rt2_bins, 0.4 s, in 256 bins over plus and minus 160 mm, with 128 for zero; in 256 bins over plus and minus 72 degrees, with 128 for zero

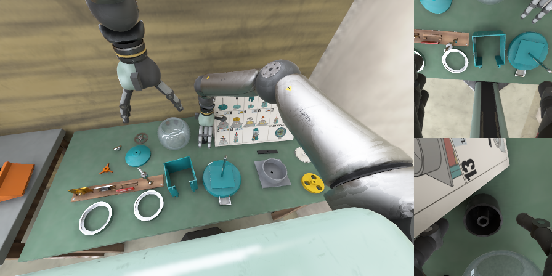R 650 -101 76, 0 1 -100, -96 26 0, 79, tips 0 -50 145, 23 103 129, 0 47 147, -23 103 129. L 478 83 422, 0 0 -100, 0 -100 0, 126, tips 0 76 145, 23 -74 147, 0 -74 147, -23 -74 147. Base. Camera 126 -13 725, 59 -10 -80, -17 -99 0

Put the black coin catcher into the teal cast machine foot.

0 132 141 111 128 128 128 97 128 128 128 128 128 128 128 128 128 128 128 128 128 128 128 128 128 128 0 128 128 128 128 128 128 128 128 128 128 128 128 128 128 128
